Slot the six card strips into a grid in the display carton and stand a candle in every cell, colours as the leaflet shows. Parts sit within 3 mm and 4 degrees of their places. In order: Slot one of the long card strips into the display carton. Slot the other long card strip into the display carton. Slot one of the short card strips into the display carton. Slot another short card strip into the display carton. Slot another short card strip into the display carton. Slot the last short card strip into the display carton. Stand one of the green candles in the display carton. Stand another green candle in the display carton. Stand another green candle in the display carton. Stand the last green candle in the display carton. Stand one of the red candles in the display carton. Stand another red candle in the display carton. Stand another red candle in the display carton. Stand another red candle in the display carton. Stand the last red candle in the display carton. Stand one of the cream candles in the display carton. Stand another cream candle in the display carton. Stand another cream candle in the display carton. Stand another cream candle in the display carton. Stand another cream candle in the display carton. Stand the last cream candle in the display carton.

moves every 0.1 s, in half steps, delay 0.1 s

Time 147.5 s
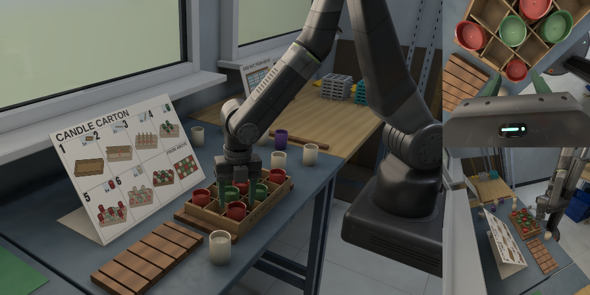C524 R505633466500600500598500518065e556497459

R474500415
R472510413
R475510422
R478510435
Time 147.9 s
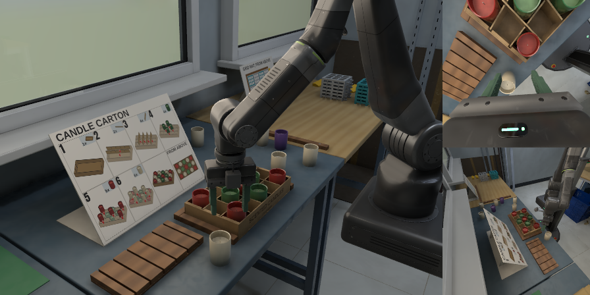C524 R500631450500600500598500518065e556499451

R485506454
R492504470
R495502483
hold
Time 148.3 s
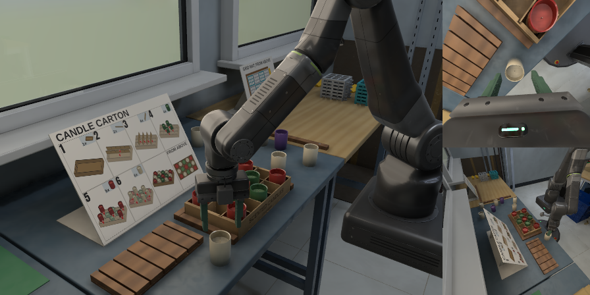C524 R496633438500600500598500518065e554502444

hold
hold
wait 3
R502508502
R502520502
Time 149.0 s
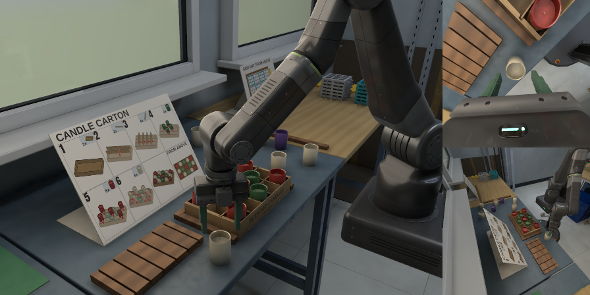C524 R496633438500600500598500518065e553502444

R500532502
R500536502
R502530500
R504518501
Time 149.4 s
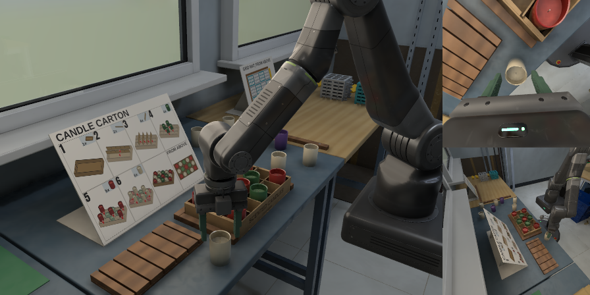C524 R495639438500600500598500518065e549506443

R502508500
hold
hold
R502498502500500502476
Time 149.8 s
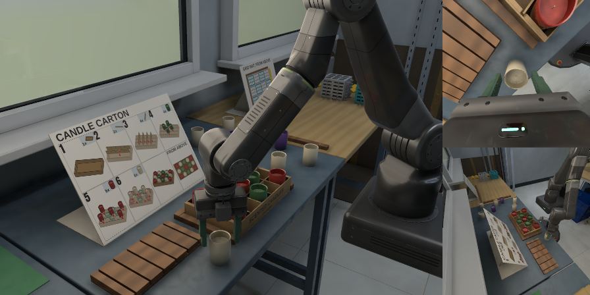C524 R495642438500600500598500518065e548507442

hold
R502498500500500500500
hold
hold
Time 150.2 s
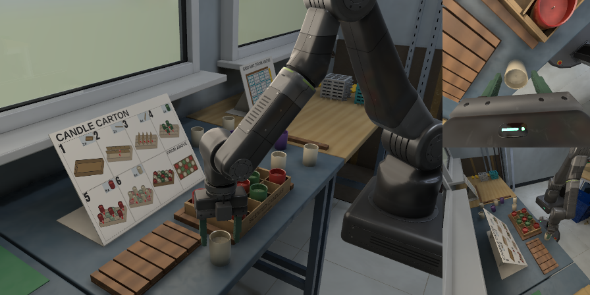C524 R495642438500600500598500518059e548507442

hold
hold
R502486500
R502468500
R502440500
